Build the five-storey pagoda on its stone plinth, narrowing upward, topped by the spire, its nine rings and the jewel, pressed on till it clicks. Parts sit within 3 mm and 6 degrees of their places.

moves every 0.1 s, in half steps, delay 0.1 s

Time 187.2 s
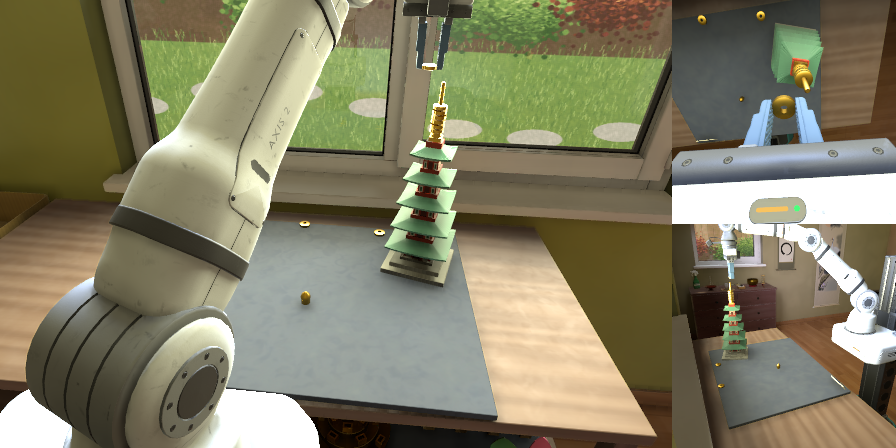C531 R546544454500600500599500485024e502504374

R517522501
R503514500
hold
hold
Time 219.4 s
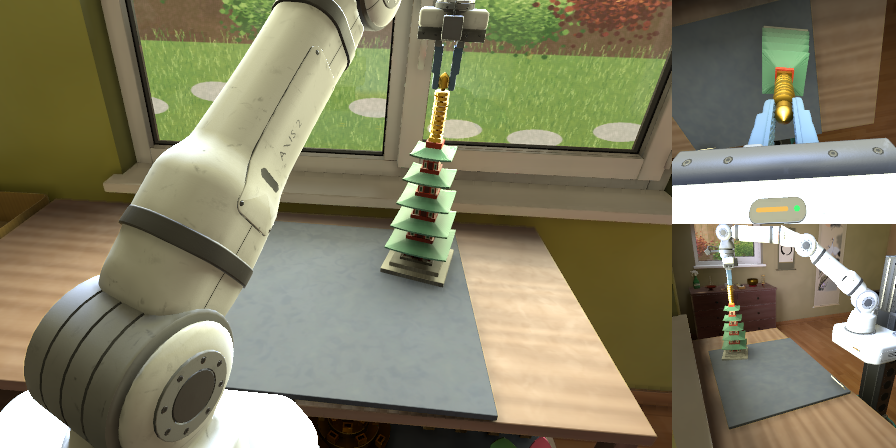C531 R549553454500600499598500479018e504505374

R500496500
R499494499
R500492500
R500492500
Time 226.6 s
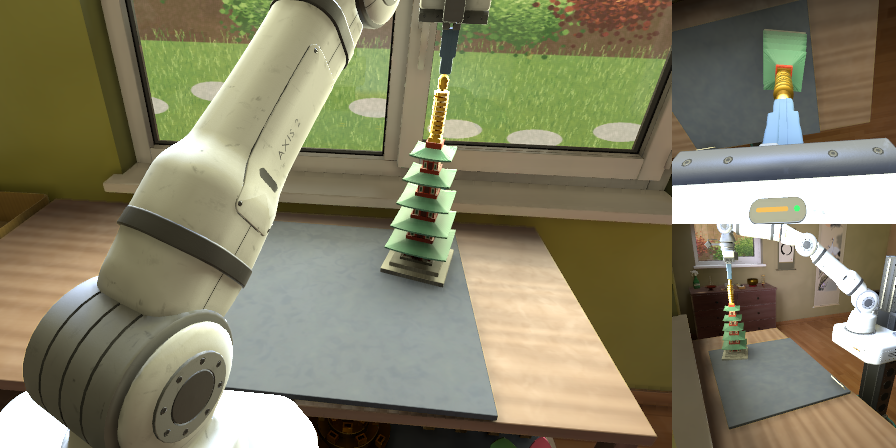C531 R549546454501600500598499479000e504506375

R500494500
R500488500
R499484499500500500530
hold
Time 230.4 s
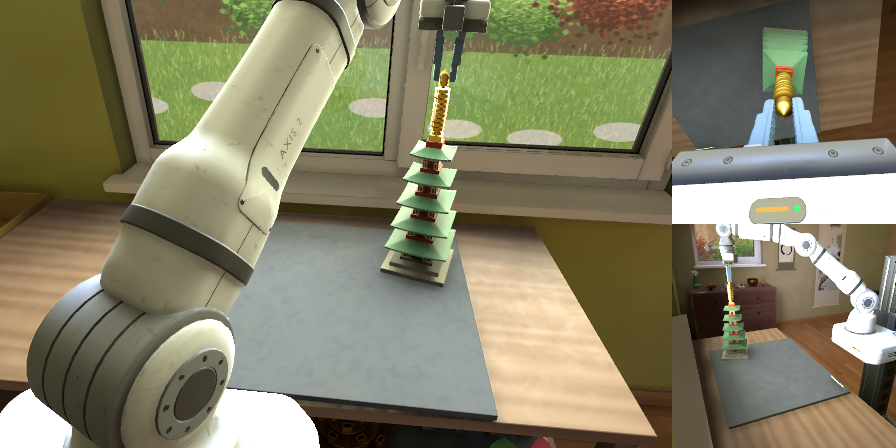C531 R550550454500600499598500479018e503505374

R499502499500500500514
hold
hold
hold
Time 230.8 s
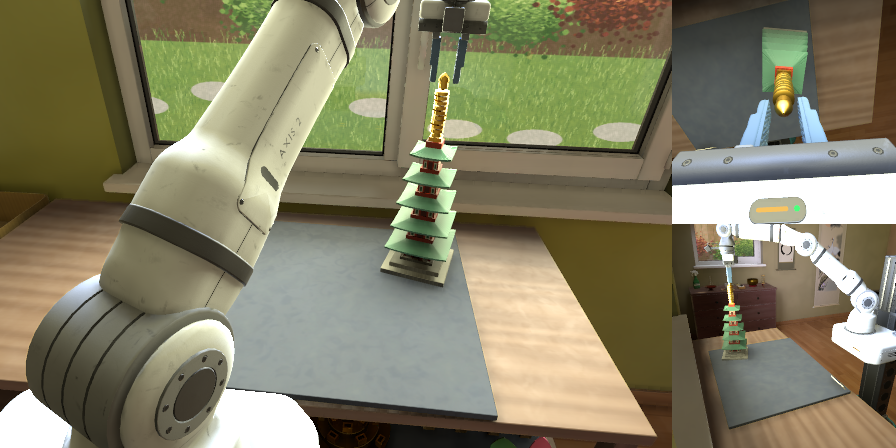C531 R549550454500600499598500479032e503505374

R500498500500500500528
R500488500
R499474499
R498458494
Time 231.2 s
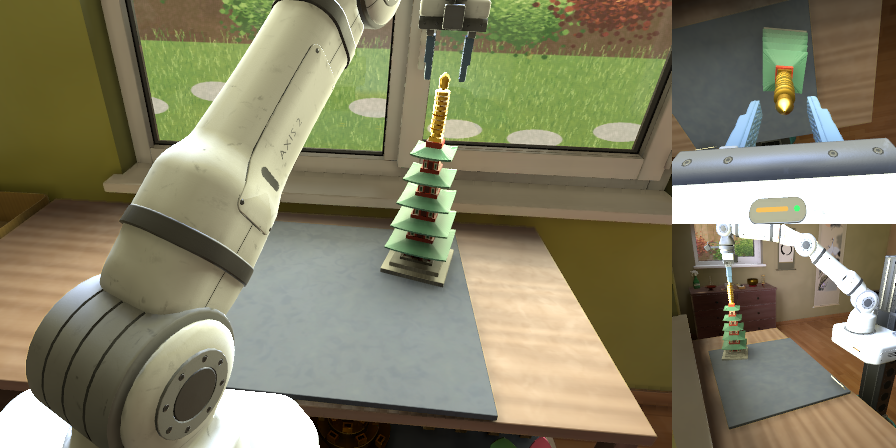C531 R549548454500600500598500479058e504505374

R492446485
R481444466
R469446447
R464454438
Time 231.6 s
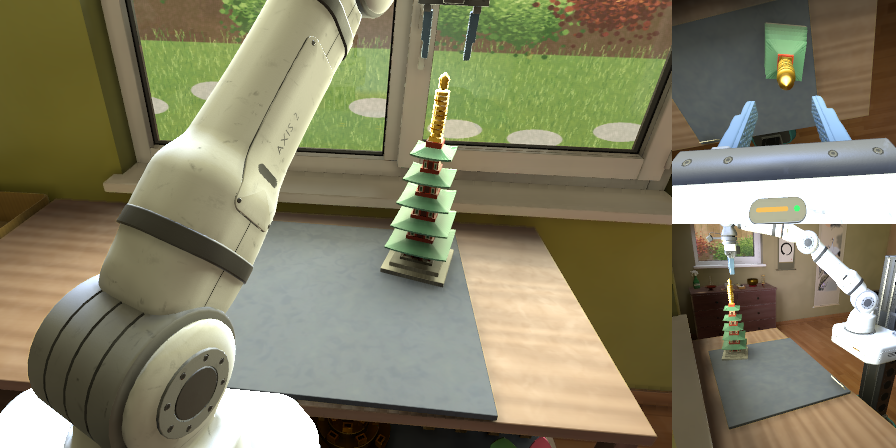C531 R546537448500600499598500479060e500498369

R469466447
R480482465
R487490479
R494496490
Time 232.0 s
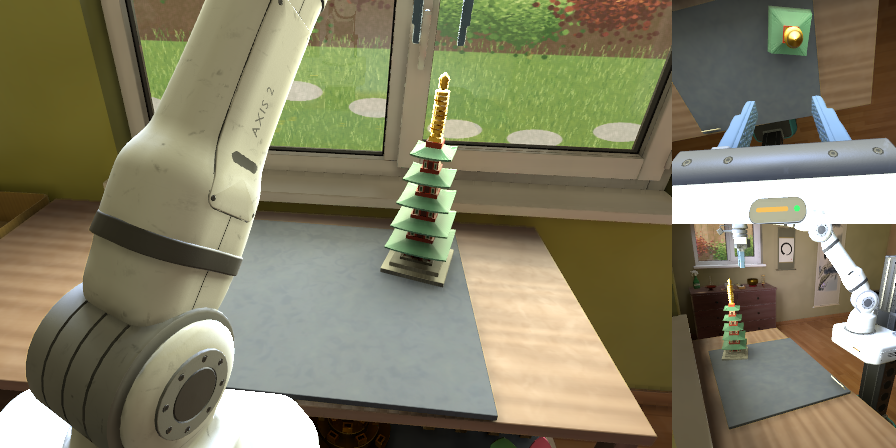C531 R541532439500600500598500479060e495489360

R497498497
hold
hold
hold
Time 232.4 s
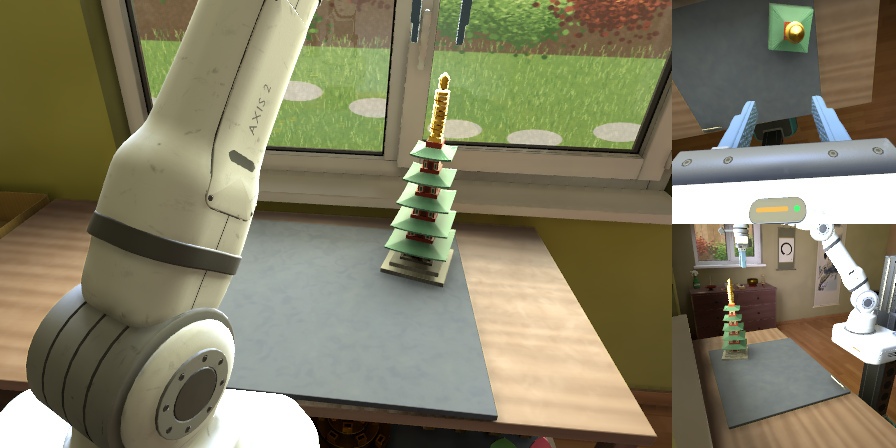C531 R541531439500600499598500479060e495488359

hold
hold
hold
hold
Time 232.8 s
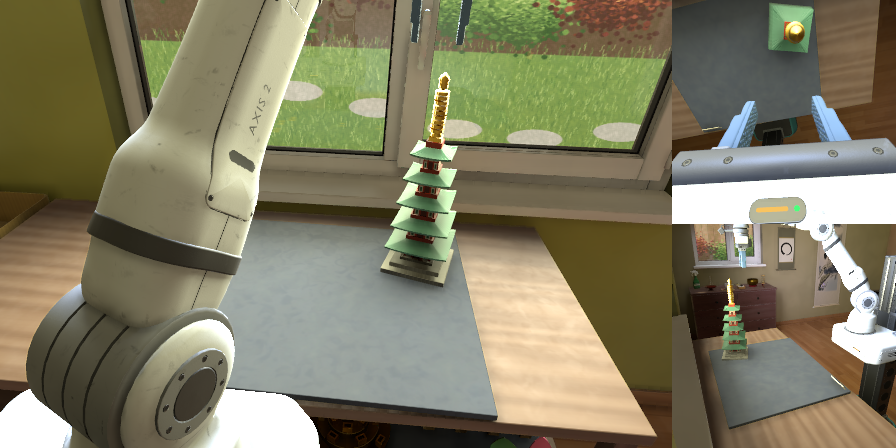C531 R541531439500600499598500479060e495488359

done
